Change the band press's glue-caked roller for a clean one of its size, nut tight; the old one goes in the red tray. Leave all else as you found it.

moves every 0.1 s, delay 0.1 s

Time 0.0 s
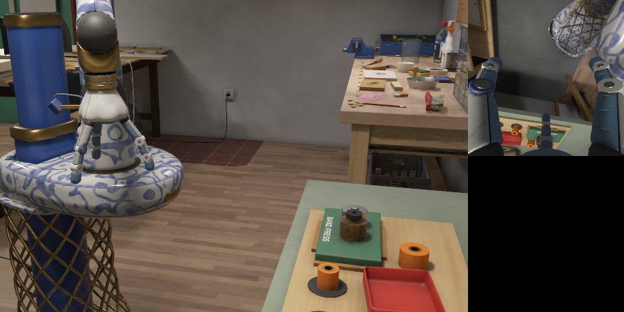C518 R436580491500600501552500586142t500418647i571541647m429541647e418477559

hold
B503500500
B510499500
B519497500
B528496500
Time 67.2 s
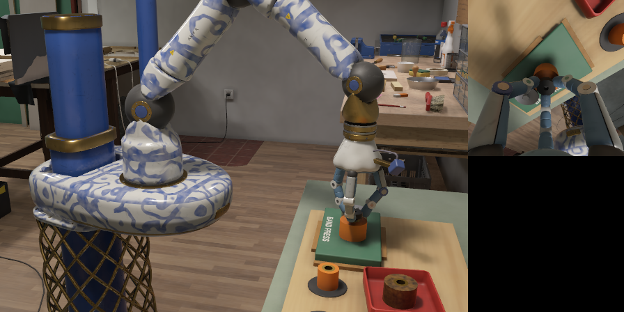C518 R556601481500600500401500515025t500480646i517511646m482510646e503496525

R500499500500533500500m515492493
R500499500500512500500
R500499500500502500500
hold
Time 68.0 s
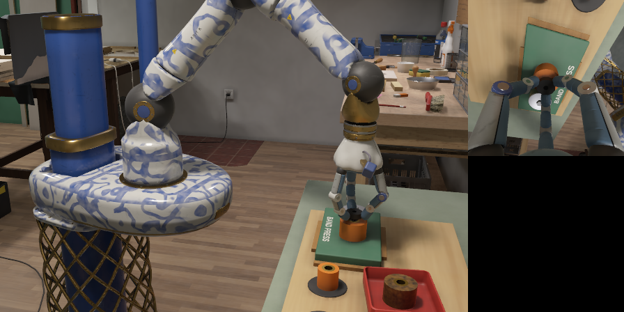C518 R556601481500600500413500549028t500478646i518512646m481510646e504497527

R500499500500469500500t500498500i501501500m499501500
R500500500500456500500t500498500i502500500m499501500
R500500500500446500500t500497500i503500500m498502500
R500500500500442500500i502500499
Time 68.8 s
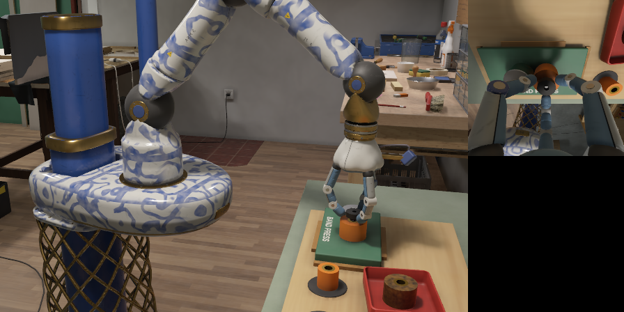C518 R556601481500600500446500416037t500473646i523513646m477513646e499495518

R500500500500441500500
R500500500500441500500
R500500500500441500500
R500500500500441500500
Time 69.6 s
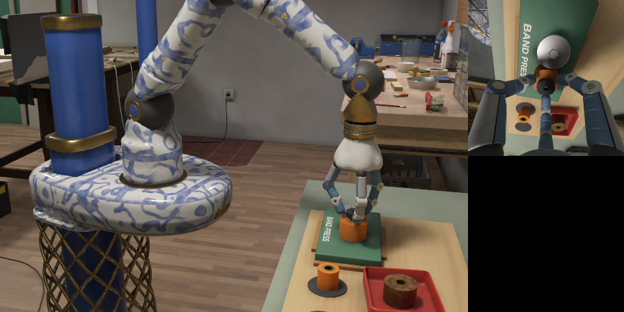C518 R556601481500600500594500466038t500473646i523514646m476513646e493495508

R500499500500441500500
R500499500500441500500
R500500500500441500500
R500500500500441500500
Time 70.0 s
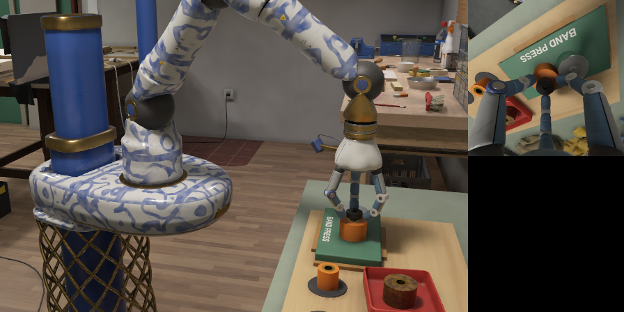C518 R556601481500600500586500552038t500473646i523514646m476513646e490496502

R500500500500441500500
R500500500500441500500
R500500500500442499500
R499500500499442499500
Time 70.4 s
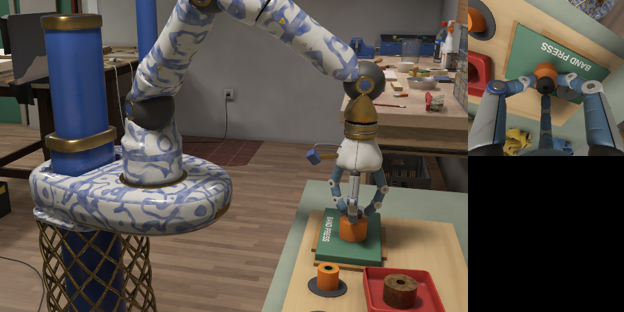C518 R556601481500600501514499599038t500473646i523514646m476513646e488498496

R499500500499441500500
R500500500500440500500
R500500500500441500500t500502500i498499500m502499500
R500500500500441500500t500504500i496498500m504498500e492511481
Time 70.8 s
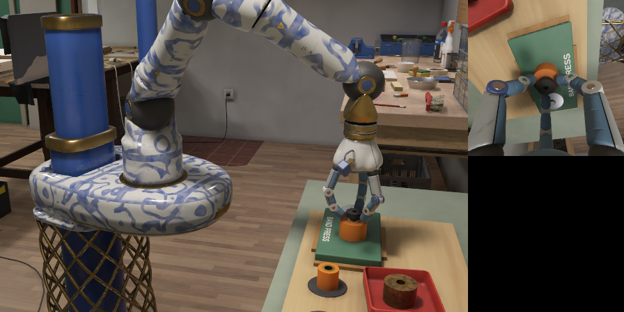C518 R556601481500600500431500573038t500473646i523513646m476513646e485501489

R500499500499445500500
R500500500500466499500t500504500i496498500m504498500
R500500501500488500500t500504500i496497500m504498500
Ri501500500m504498500
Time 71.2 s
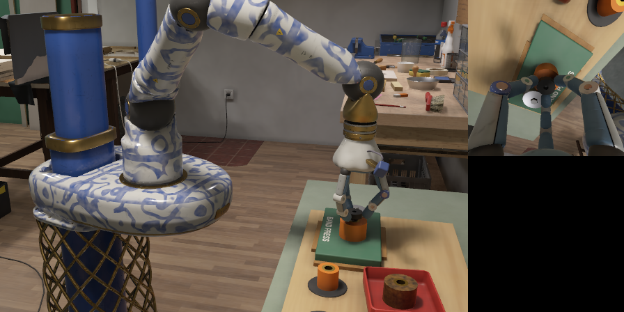C518 R556601480500600500404500528029t500478646i520512647m481511646e483504485

Rt500502499i497498498m502499499
R500500500500505499500t500506497i490494495m507496496
R500500500500525500500t500508497i487492494m510494495
R500500500501546500500
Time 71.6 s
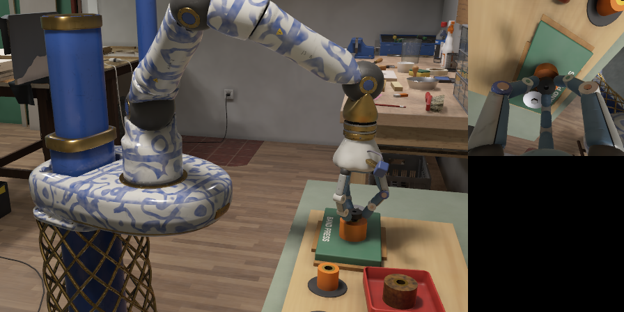C518 R556601480500600500410500543026t500479646i519511646m483511646e483503486

R500500500501555500500t500508496m509493495
R500499500500558500500t500509496i486492494m510492495
R500500500500558500500t500511495i485492492m512491493
R500500500500558500500i484491492m513491493
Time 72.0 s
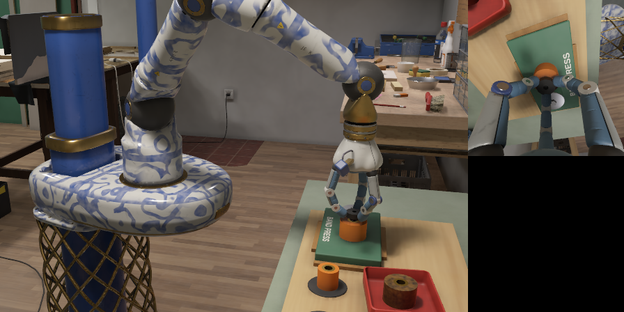C518 R556601481500600500472500596025t500479646i518510646m483510646e486499493

R500499500501558500500i484492492
R500499500501558500500
R500500500501558501500
R500500500500558501500
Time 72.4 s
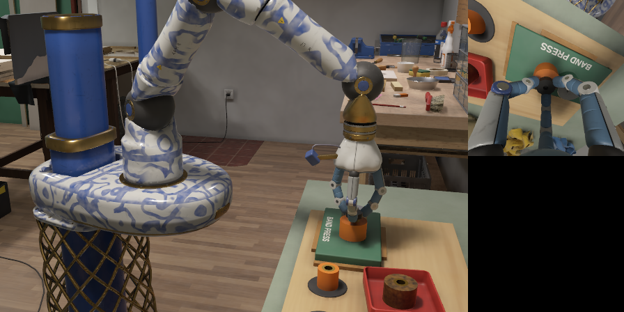C518 R556601480500600500557500582025t500479646i518511646m483510646e489497499

R500499500500557500500
R499499500500557500500
R499500500501557500500
R500500501501558500500
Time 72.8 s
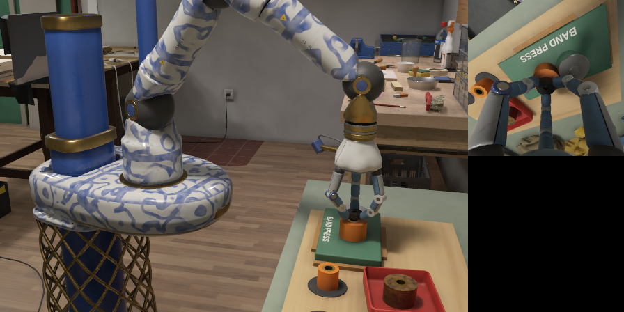C518 R556601480500600500600500510025t500479646i518511646m483510646e492495505

R500499501500558500500
R500499501500557500500i486491493m513491493e504499510
R500500501500558500500
R500500501501558500500
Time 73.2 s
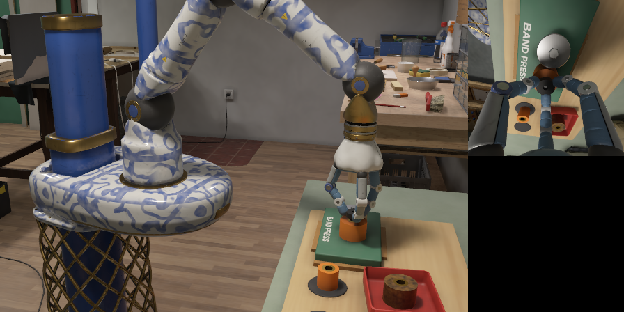C518 R556601480500600500571500430025t500479646i518511646m483510646e495495510

R500500501501558500500
R500500501500557500500
R500500501500557500500
R500500501500558500500
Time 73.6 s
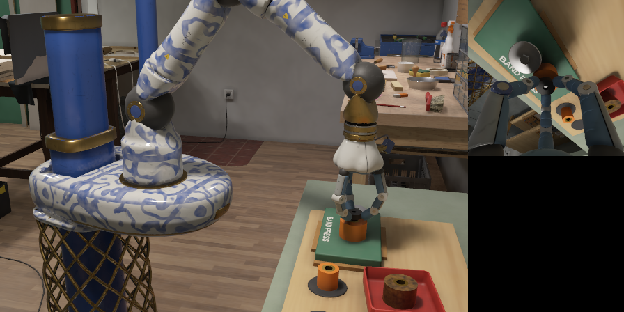C518 R556601480500600500492500400025t500479646i518511646m483510646e497495516

R500500501500558500500
R500500501500558500500
R501500501500558500500t500511495m512490493
R501500501500557500500
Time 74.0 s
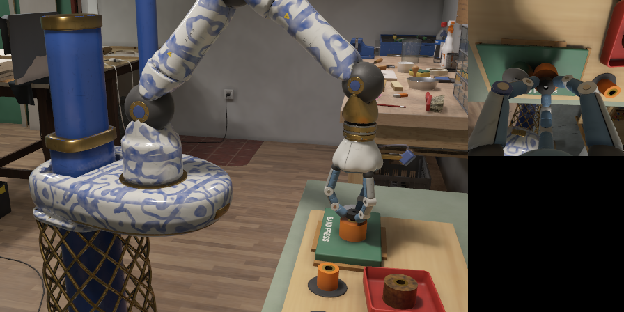C518 R556602481500600500418500443025t500479646i518511646m483510646e501495521

R501500501500557500500
R500500500500557500500
R500500500500558500500
R500500500500554500500
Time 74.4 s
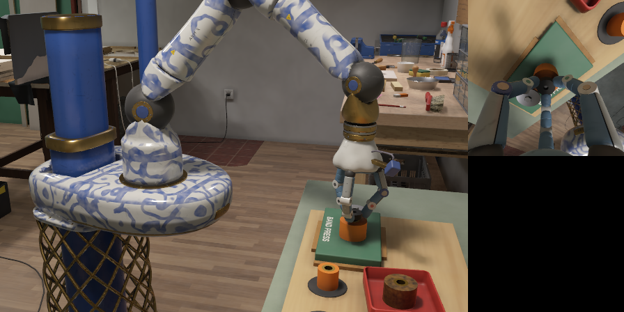C518 R556602481500600500403500526025t500479646i518511646m483510646e504497527

R500499500500534500500
hold
Rt500509496i488492494m509491495
R500500500500500500500t500507497i490493495m507492496
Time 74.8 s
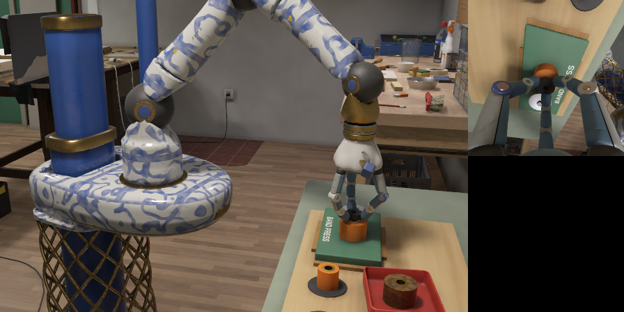C518 R556602481500600500415500553025t500479646i518511646m483510646e505497529

Rt500506498i493495497m505494497
R501499500500497500500t500502499i497498499m502498499
R501499500500492500500t500500499i500501500m500501500
R500499500500481500500t500499500i501500500m499501500
R500500500500470500500t500498500i501500500m499501500
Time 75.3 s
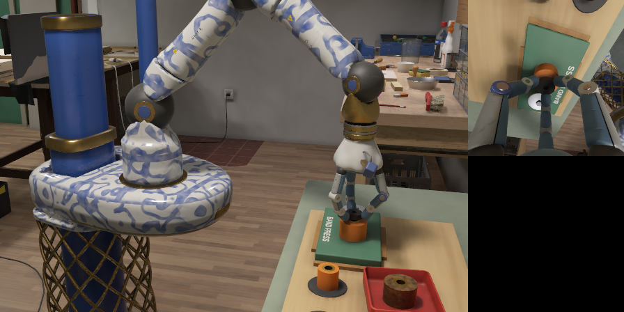C518 R556601481500600500411500545028t500478646i519513647m481510646e505497528

R500500500500457500500t500498500i502500500m498501500
R500500500500447500500t500497500i503501500m498502500
R500500500500444500500t500499500
R500500500500444500500m498501500
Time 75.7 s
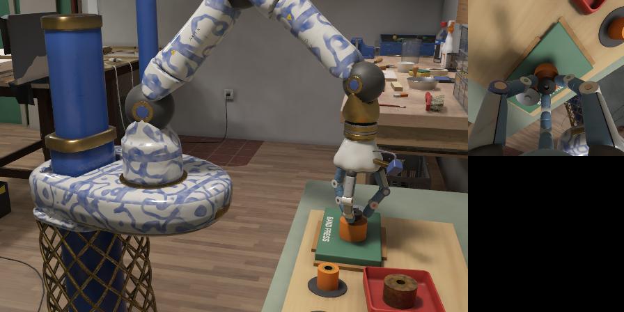C518 R556601481500600500402500479034t500475646i521513647m479512646e502496523

R500500500500444500500t500499500m498501500
R500499500500443499500i501500500
R500499500500443499500t500498501m498501501
R499500500500444500500
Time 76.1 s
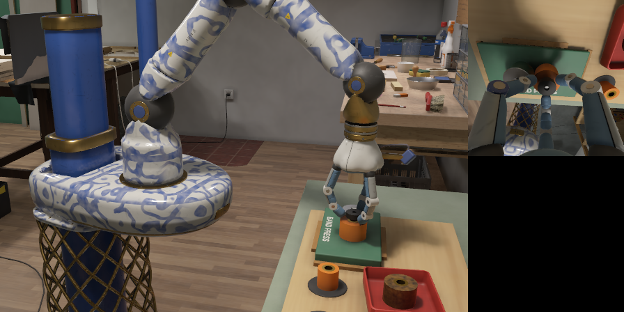C518 R556601481500600500452500412037t500474646i523513647m478513646e499495518

R500500500500443500500
R500500499500443500500
R500500499499444500500
R500500500500443500500
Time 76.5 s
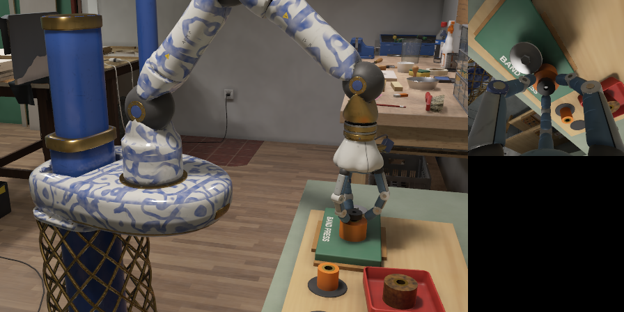C518 R556601480500600500536500407038t500473647i523513647m476514647e496495513

R500500501500443500500
R500500500500443500500
R500500500500444500500
R500500500500444500500
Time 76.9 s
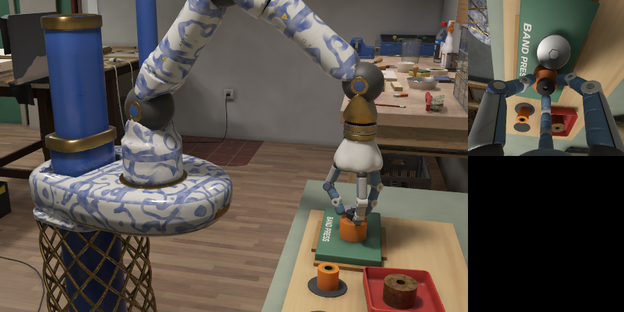C518 R556602481500600500594500466038t500473647i523513647m476514647e493495508

R500500500499443500500
R500499500499443500500
R500499500500444500500
R500500499500443500500
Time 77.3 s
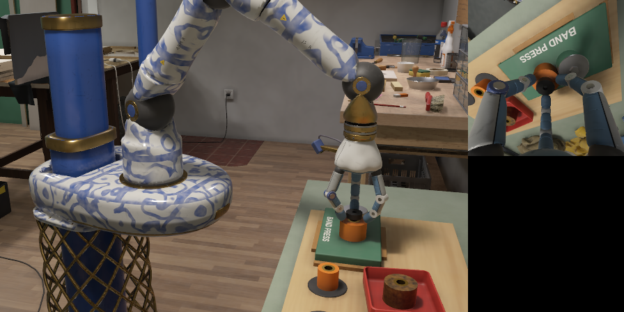C518 R556601481500600500587500550038t500473647i523513647m476514647e491496503

R499500500500443500500
R499500500500443500500
R500500500499443500500
R500500500499444500500t500503500i497498500m503498500
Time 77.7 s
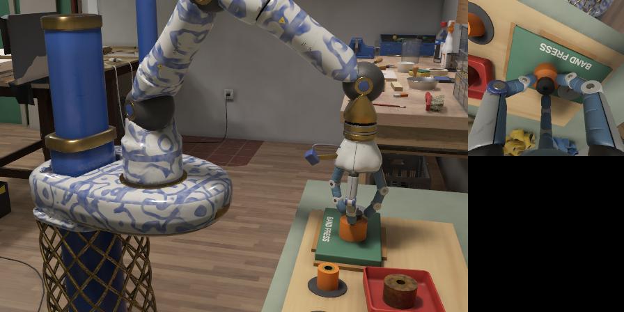C518 R556601480500600500519500598038t500473647i523513647m476514647e488498497

R500500500500443500500t500506500i495497500m505497500e492508482
R500499500500447500500m505497500
R500500500500468500500t500506500i495497500m505497500
R500500501500488500500t500503499i496498498m504498498
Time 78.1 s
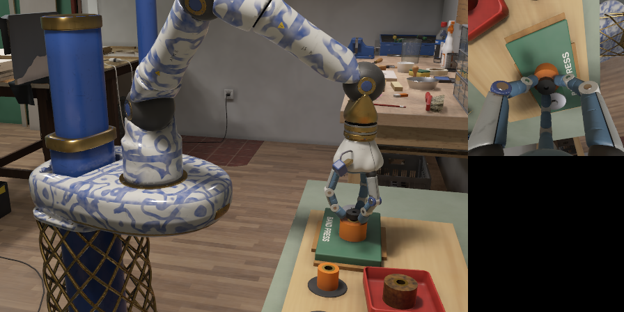C518 R556601480500600500444500583029t500477647i520511647m480511647e485501491

Rt500508496i490494495m510495495
Rt500512494i484491491m515492492
R500500500500505500500t500511495i486492493m513493493
R500499500500525500500t500508496i489493494m510495495
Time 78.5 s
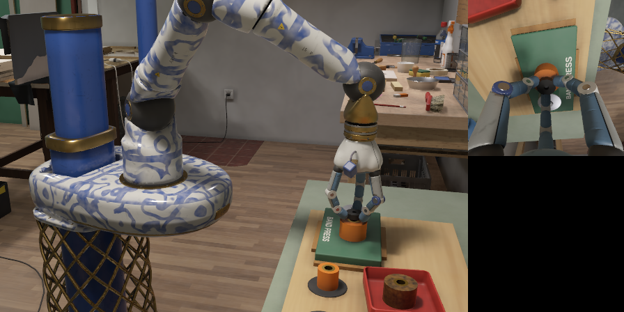C518 R556602480500600500441500580025t500479646i518510646m483509646e486501491

R500499500500546500500
R500500501501556500500i488493494m511495495
R499499501501558500500t500510496i486493493m512494494
R499499500500559500500t500512495i485492492m513493493
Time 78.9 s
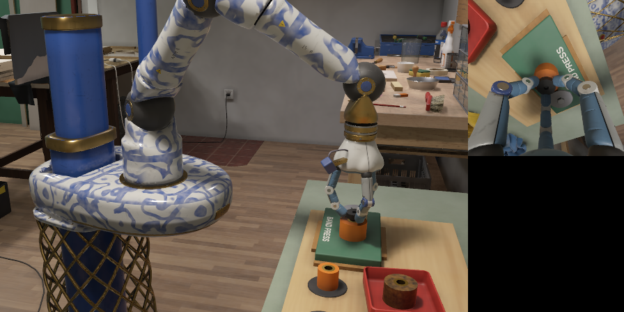C518 R556602480500600501505499600026t500479646i519510646m483509646e488498497

R500499501500558500500i484492492m514493493
R500499501500558500500t500512495i485491492
R500499501500558500500
R500499501501558500500
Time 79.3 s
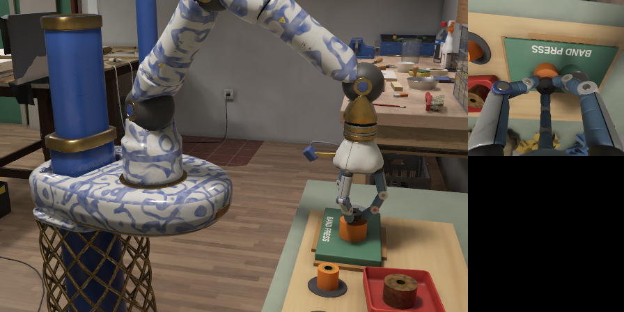C518 R556602480500600500580500560025t500479646i518510646m483509646e491496503

R500499501501558500500
R500499501500559500500
R500499501500558500500
R500499501501558500500
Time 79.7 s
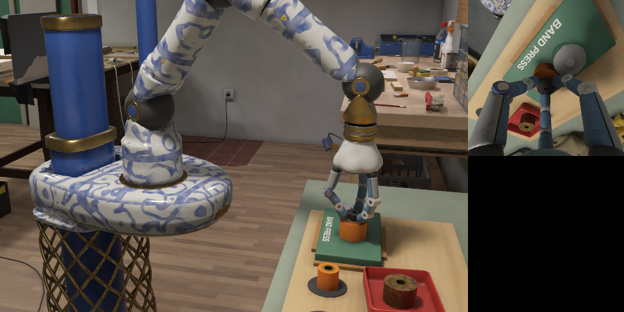C518 R556602480500600500597500476025t500479646i518510646m482509646e494495509

R500499501501558500500
R501499501500558500500
R501499501500558500500
R501499501500558500500
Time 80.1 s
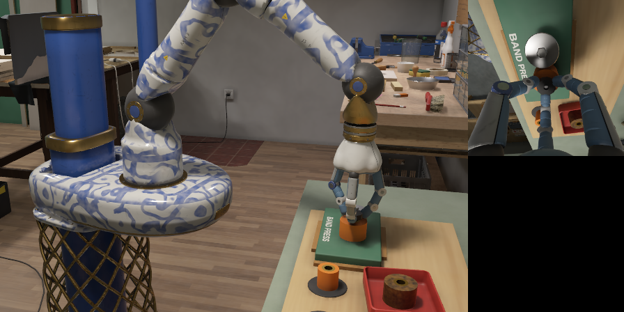C518 R556602480500600500543500410025t500479646i518510646m482509646e497495514

R501499501500558500500
R501499501500557500500
R501499500500558500500i486490492m515494492e505500509
R501499500500558499500
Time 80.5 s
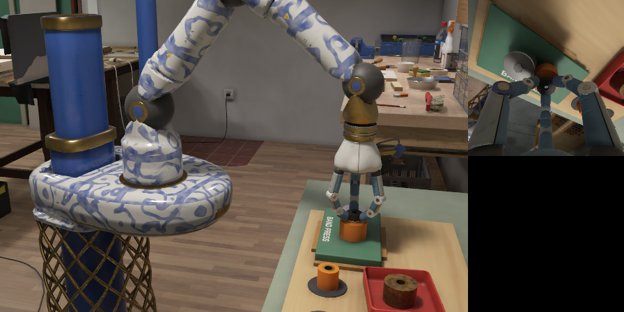C518 R556602481500600500459500409025t500480646i518510646m482510646e500495519

R500499500500559499500
R501499500500558500500
R501499500500556500500
R500499499500546500500
